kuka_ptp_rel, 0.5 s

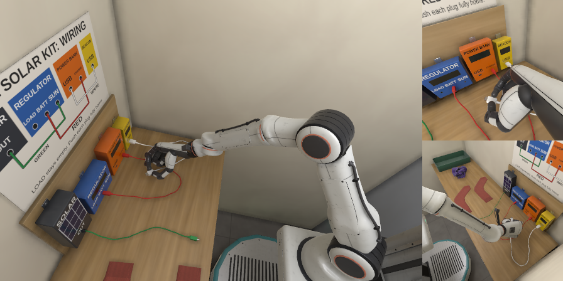R joints 34 38 103 -70 -38 123, 722 -217 87, 40 60 -69, 78 -62 -8, 3, tips 24 49 154, 25 83 156, 9 63 94, -14 59 84, -30 58 76. Torso joints 541. Camera 530 238 892, -2 -66 -75, -97 -15 16

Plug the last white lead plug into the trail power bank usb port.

PTP_REL {A1 -8.09, A2 -5.09, A3 1.01, A4 -3.04, A5 24.95, A6 10.51}
GRIP(0.3)
